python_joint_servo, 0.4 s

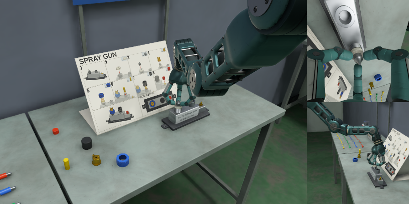R joints 42 38 56 -8 -69 -162, 458 -347 940, -13 20 -97, -50 83 24, 25, tips 0 -20 136, 18 10 137, -18 10 137. Torso joints 814. Base. Camera 0 394 1498, 52 -66 -54, -77 -64 4
arm.servo_j([0.734, 0.660, 0.973, -0.138, -1.197, -2.829])
arm.gripper.move(0.025)
arm.move_thumb(0.000, -0.020, 0.136)
arm.move_index(0.018, 0.010, 0.137)
arm.move_middle(-0.018, 0.010, 0.137)
torso.move(0.814)
base.move(0.000, 0.000, 0.000)

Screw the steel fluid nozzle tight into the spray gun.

arm.servo_j([0.740, 0.655, 0.981, -0.089, -1.186, -2.947])
